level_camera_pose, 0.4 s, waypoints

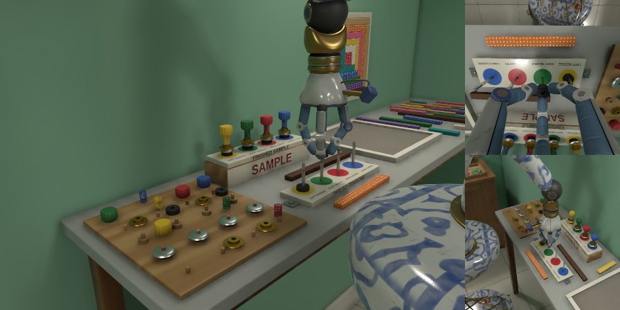R 165 235 719, 1 100 0, -97 1 -24, 19, tips 0 -18 146, 16 10 146, -15 8 146. Base. Camera 314, -1 32 95, 100 4 0
R541559430501600500403501476019t500500500i500500500m500500500 B500500500

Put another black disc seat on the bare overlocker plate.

R541560430501600500403501477005t500507497i490495495m510494495 B501501500
